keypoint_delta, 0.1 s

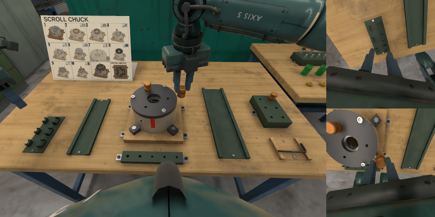R 57 277 348, 1 100 -1, 96 -1 27, 24. L -433 304 312, 0 100 1, 86 1 -52, 29. Base. Head 2 47. Camera 1331, 0 73 68, 100 0 0

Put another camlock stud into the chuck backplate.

R441498490525499502474500500 L500500500
